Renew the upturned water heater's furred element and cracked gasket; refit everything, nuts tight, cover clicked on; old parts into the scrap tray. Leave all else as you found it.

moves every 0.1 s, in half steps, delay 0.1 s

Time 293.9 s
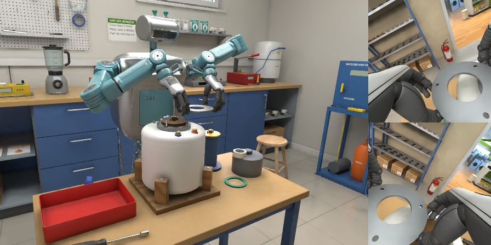C516 R502557497523597510538500408037t514521625i524573626m506572625e418547499 L531557515480597483433500575036t515479624i524427626m506428625e568493596

R576520537500492498500t507502499 L558518539498494500500i500504499e531512551
R576542537500490498500t507502500i500499499 L558542539500494500500
R576554537502490498500 L558554539500492500500
R576554537502490498500i500499499 L558556539500492500500
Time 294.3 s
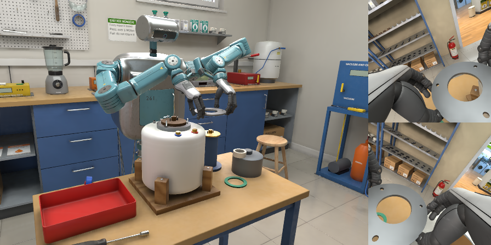C516 R517564504522597511544500410036t515521624i524572626m506572625e430548501 L545563523482597482430500571036t515479624i524428625m506428625e576496607

R576554539500492498500t508502500 L558554541498492500500t506499501
R576554539500492498500e551514529 L558554541498492500500e531554551
R576554539500490498500 L560554538500492500500t506499500e529560551
R576554539500490498500e530508521 L558554537500492500500i500504500e525564554
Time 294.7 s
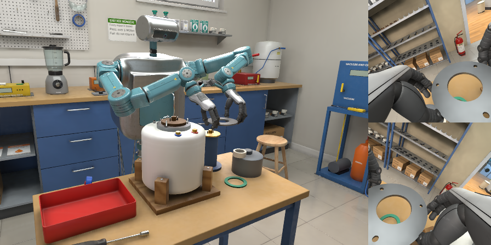C516 R532575510521597513549500413036t515521624i524572625m506572625e441552507 L559575532483597481425500566036t515479625i524428625m506428625e583505617

R576554539502492498500e552516541 L558554539498492500500
R578552539502492498500e555508545 L558554539498492500500
R578554541500490498500i500498500e554484539 L560554538500492500500e509548551
R576552541500490496500e556466535 L558554539500492500500
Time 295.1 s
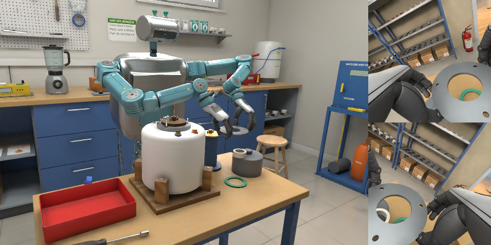C516 R547588516520597514555501416036t515521624i524573625m506572625e451554514 L572587540484597480421500561036t515479624i524428626m506428625e587517628

R576554541502492498500e560464542 L558556539498492500500
R570550538502492498500e559476551 L554552535498492500500
R547538526500494496500t508501501e538494541 L532542521i500503499e502530522
R521528512500496496500 L509530505498498500500e501524508
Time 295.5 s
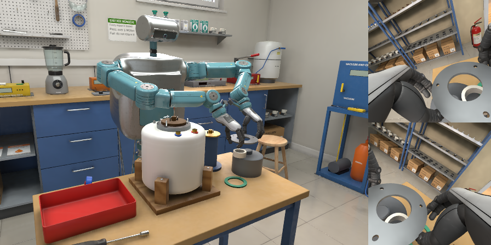C516 R561599523519597515560501420036t515521624i524572626m506572625e463548522 L585599548485597479417500556036t515479624i524428626m506428625e588525638

R507534507 L496536496t505499500
R505544506i499499499 L493544495
R505532508 L494530497
L494508497t504499500
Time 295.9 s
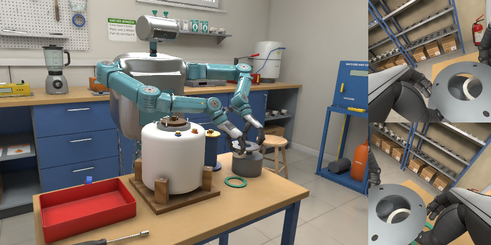C516 R562607522520597515561500420036t516521625i524571625m506572625e464552525 L586607548486597479417500556036t516479624i524428625m506428625e588530637

Rt507502499 Li501502500
hold
Ri501500500
R505498508 L493498495
R505500506t506501500i501500501 L493500495
